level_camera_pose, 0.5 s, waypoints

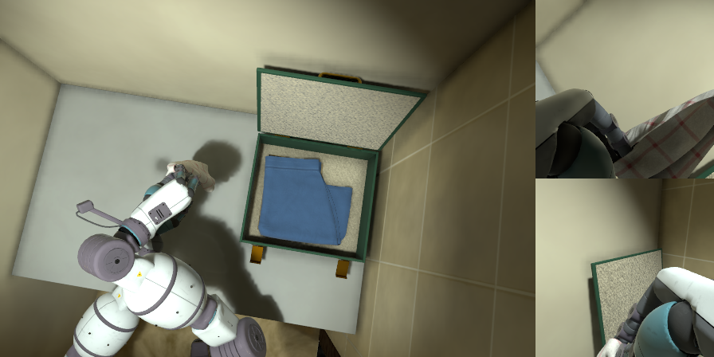R -211 883 147, 2 80 60, 92 -25 31, 0, tips 21 48 155, 30 65 155, 5 61 155. L -252 1089 114, 77 10 63, 63 0 -78, 30, tips 21 -33 153, 30 -82 155, 6 -83 154. Base. Camera 1330, 0 99 15, 100 0 0
R447721287502580560592475531000t500500500i500500500m500500500 L437772278577510563563500422030t500500500i500500500m500500500 B500500500

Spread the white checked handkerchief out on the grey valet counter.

Rt505537483i499476489m501488493 L438772278577510563563500422013t500491500i500510500m500508500
